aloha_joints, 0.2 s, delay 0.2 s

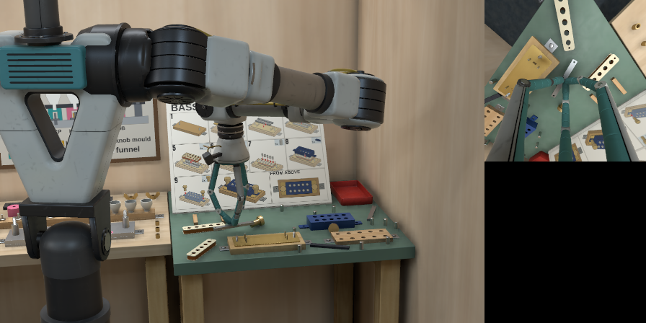R joints 65 54 -83 120 70 -85 36, 488 -215 42, 0 0 -100, 87 49 0, 1, tips 0 -10 199, 4 4 199, -4 4 199. Torso joints 440. Base. Camera -1154 -473 653, 95 13 -27, 13 -99 -3
[1.134, 0.942, -1.452, 2.088, 1.224, -1.488, 0.632, 0.00, 0.000, -0.010, 0.199, 0.004, 0.004, 0.199, -0.004, 0.004, 0.199, 0.440, 0.000, 0.000, 0.000]

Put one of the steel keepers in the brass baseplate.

[1.094, 1.160, -1.408, 2.234, 1.245, -1.463, 0.772, 0.09, 0.000, 0.006, 0.193, -0.016, -0.009, 0.189, 0.016, -0.009, 0.189, 0.440, 0.000, 0.000, 0.000]
